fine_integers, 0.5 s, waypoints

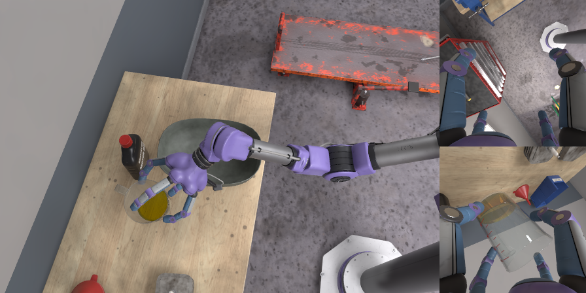R 905 -236 1175, 78 31 -55, 41 41 81, 162, tips 0 -91 179, 64 -2 180, 0 90 179, -63 -2 180. L 433 662 1404, 0 0 -100, 0 -100 0, 195, tips 0 110 179, 110 0 179, 0 -110 179, -110 0 179. Camera 707 98 2187, 0 -42 -91, -99 10 -5
90549,-23594,117510,10640,20638,9535,16169,0,-9144,17856,6403,-156,18032,50,8985,17943,-6291,-226,18012,43251,66217,140400,31403,-1,7,19540,0,10978,17881,10987,0,17877,0,-10987,17877,-10986,1,17877

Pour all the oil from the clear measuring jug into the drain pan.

84330,-33497,117162,11106,18700,6405,16155,0,-9105,17864,5030,-68,17819,49,9022,17938,-4957,-56,17823,43231,66219,140411,31415,-1,1,19540,0,10979,17881,10987,0,17877,0,-10987,17877,-10987,1,17877
